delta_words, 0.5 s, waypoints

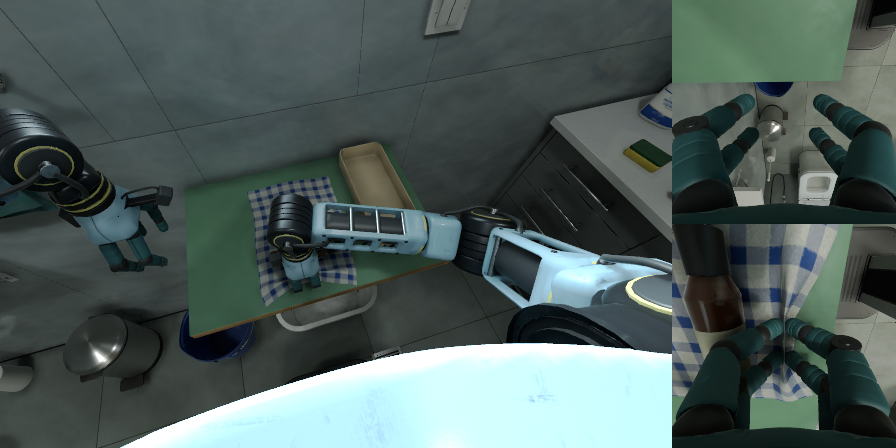R -68 592 225, 0 100 0, 27 0 -96, 0, tips 19 -7 131, 19 8 131, -19 8 131, -19 -8 132. L -318 438 221, 0 100 0, 27 0 -96, 52, tips 19 34 131, 19 -34 131, -19 -34 131, -19 34 131. Base. Camera 1459, 0 86 52, 100 0 0

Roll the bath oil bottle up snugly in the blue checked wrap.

R right 10 up 3 near 36 tipaway 0t500524485i500465476m500465475r500536475 L near 1 close 1t500500500i500500500m500499500r500500500 B500500500
